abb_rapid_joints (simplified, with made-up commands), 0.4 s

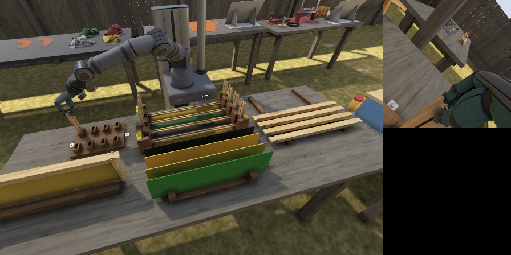R joints 27 52 -56 75 32 31 14, 313 -556 145, 0 -14 -99, 0 -99 14, 5, tips 12 31 105, 19 50 107, 3 49 107. Torso joints 482. Base. Camera 1029 -165 613, -71 16 -69, 24 97 -3
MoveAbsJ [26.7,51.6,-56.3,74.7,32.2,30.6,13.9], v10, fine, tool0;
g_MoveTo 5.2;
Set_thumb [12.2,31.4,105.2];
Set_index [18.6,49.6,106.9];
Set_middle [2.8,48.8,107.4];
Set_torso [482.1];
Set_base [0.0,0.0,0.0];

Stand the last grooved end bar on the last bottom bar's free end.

MoveAbsJ [11.6,44.9,-65.9,80.6,25.9,36.7,20.9], v200, fine, tool0;
g_MoveTo 0.0;
Set_thumb [11.8,38.7,103.1];
Set_index [18.2,45.5,105.7];
Set_middle [3.2,44.4,105.8];
Set_base [-0.1,0.1,0.0];
